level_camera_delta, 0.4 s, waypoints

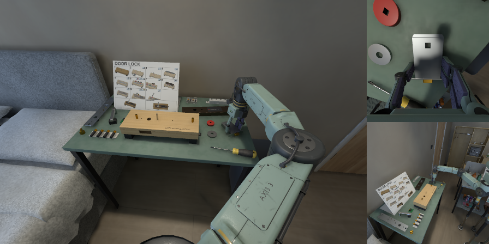R 263 518 576, 0 100 0, 93 0 38, 57. Base. Head -16 40. Camera 548, 0 64 77, 100 0 0

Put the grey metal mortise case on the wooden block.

R471423490500504500491
